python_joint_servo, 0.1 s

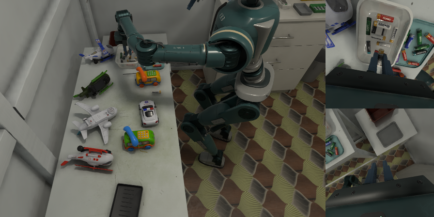R joints 93 89 -81 138 -97 78 41, 370 -307 927, 43 8 -90, 17 -99 -1, 18. L joints 86 21 -88 67 -93 89 -18, 570 117 830, 0 -1 -100, -90 -44 0, 13. Torso joints 287. Base. Camera 7 968 1614, 24 -57 -79, -92 -39 0
right.servo_j([1.630, 1.550, -1.408, 2.409, -1.685, 1.369, 0.710])
right.gripper.move(0.018)
left.servo_j([1.508, 0.365, -1.542, 1.170, -1.625, 1.546, -0.308])
left.gripper.move(0.013)
torso.move(0.287)
base.move(0.000, 0.000, 0.000)

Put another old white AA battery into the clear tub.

right.gripper.move(0.019)
left.servo_j([1.501, 0.364, -1.545, 1.167, -1.630, 1.539, -0.309])
left.gripper.move(0.008)
